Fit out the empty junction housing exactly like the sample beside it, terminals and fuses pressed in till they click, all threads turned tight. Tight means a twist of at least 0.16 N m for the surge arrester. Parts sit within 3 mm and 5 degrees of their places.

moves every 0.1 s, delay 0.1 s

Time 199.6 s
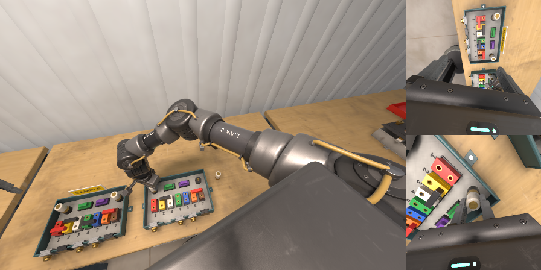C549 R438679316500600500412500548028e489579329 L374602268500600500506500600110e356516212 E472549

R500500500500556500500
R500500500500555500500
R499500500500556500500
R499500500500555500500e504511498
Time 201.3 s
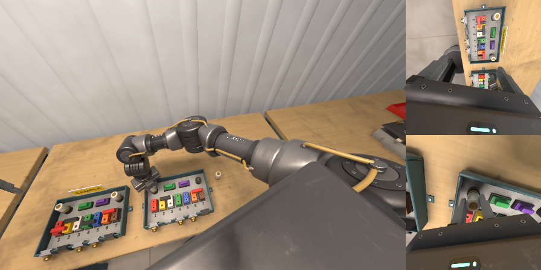C549 R439679316500600500573500568038e494592328 L374602268500600500506500600110e356516212 E472549

R500498499e498495501
R500490500e498488505
R502481502e500479511
R513476511e509473521
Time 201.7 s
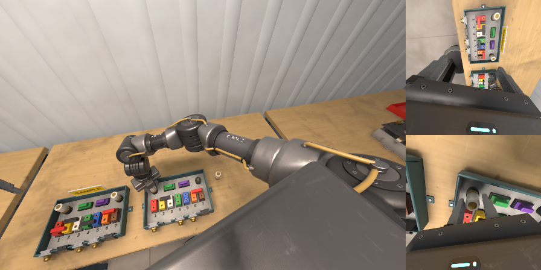C549 R438677316500600500574500567039e494587330 L374602268500600500506500600110e356516212 E472549

R525478521500500500496e520472529
R538485532e533479534
R543494536
R545499538
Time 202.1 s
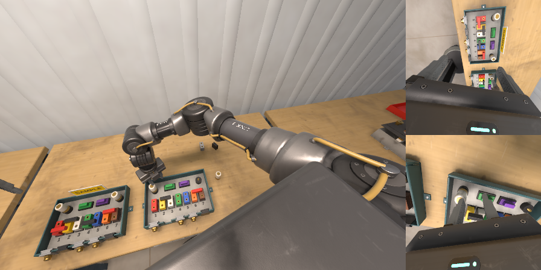C548 R449670325500600500574500567035e505579342 L374602268500600500506500600110e356516212 E472549

R544500538
R544500538
R543500537e544493520
R543500537
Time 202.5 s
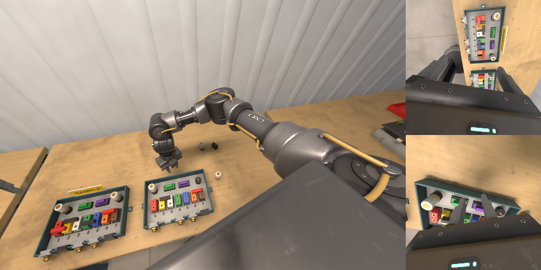C549 R466670340500600500574500567035e523578352 L374602268500600500506500600110e356516212 E472549

R544499538
R544500538
R544500538
R545500538
